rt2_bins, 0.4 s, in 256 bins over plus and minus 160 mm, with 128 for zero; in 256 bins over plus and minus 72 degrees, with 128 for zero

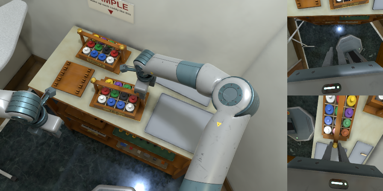R 630 -137 149, 0 0 -100, 97 -24 0, 23. L 392 180 247, 0 0 -100, -23 -97 0, 17. Base. Camera 175 -137 1087, 43 0 -90, 7 -100 3

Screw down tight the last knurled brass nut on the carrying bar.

0 128 127 128 128 128 132 180 128 128 128 128 128 128 221 128 128 128
